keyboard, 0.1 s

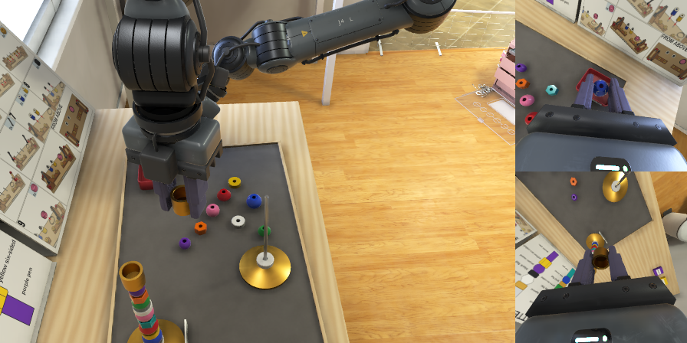R -90 453 398, 0 100 0, 95 0 -31, 29. L -186 636 727, -69 62 -38, -48 0 88, 29. Base. Camera 738, 0 71 70, 100 0 0

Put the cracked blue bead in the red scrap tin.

R> x29 L> a2 f2 s1 x8
